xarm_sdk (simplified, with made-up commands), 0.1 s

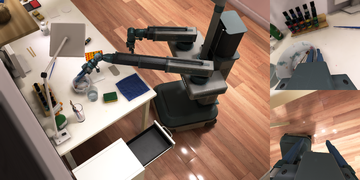R 466 -275 678, 0 0 -100, 0 -100 0, 80. L 936 -18 789, 79 30 -53, 24 -96 -17, 11. Camera 805 1230 2432, -14 -54 -83, -97 22 1
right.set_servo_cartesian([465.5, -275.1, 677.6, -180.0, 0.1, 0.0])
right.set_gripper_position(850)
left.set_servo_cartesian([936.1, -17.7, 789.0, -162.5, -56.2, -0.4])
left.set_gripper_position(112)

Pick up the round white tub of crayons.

right.set_servo_cartesian([465.7, -275.0, 677.4, -180.0, 0.1, 0.0])
left.set_servo_cartesian([936.8, -18.2, 791.9, -162.1, -57.1, -0.8])
left.set_gripper_position(66)
